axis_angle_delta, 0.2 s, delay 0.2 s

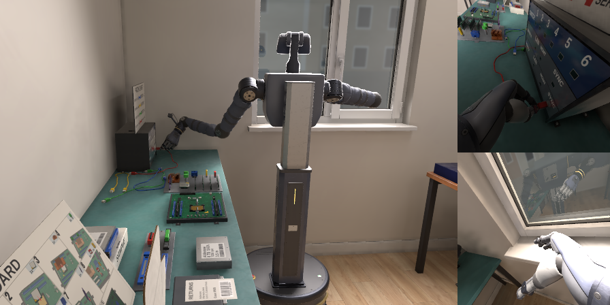R 449 -75 280, -7 82 -57, 100 9 0, 96, tips 15 -12 123, 21 106 124, 4 106 125, -13 107 122, -28 104 102. L 351 729 57, 9 70 -71, 98 6 19, 0, tips 14 -50 122, 16 -58 127, 7 -44 72, -10 -40 63, -21 -39 57. Base. Camera -1808 423 577, 97 -5 -25, -5 -100 1

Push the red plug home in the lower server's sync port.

right position: 0.1 0.3 0.0; rotation: -0.97 0.24 0.00 0.2; thumb: 0.0 0.0 0.0
left position: 0.1 1.7 0.1; rotation: 0.79 -0.22 -0.57 1.0; thumb: 0.5 -2.6 -1.5; index: 0.8 3.8 -2.1; middle: 0.0 0.0 -0.5; ring: 0.0 0.0 -0.5; little: 0.1 0.0 -0.3
base: 0.0 0.0 0.0
